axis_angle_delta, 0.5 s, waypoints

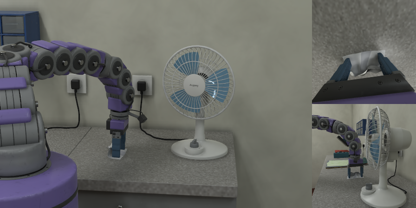R 664 55 14, -1 4 -100, -96 -29 0, 79. Base. Camera -923 -821 638, 88 40 -24, 42 -91 0

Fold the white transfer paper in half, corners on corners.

position: 0.0 0.0 3.8; rotation: -0.90 -0.35 0.24 0.2; gripper: 6.4
base: 0.0 0.0 0.0
